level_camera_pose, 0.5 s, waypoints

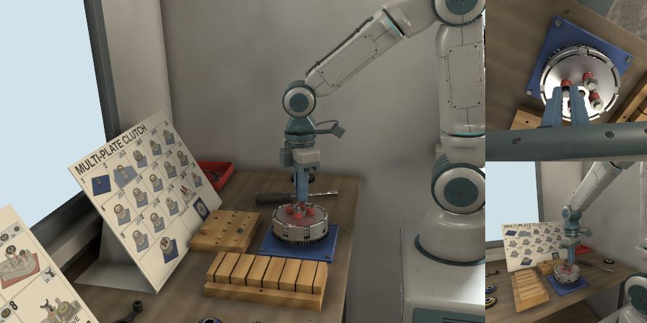R 108 473 1021, 0 100 -1, 26 -1 -97, 9. Base. Camera 1402, -2 35 94, 100 6 0
R527618505500600499526499403009 B500500500

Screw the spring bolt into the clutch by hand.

R527618505500600499545499411024
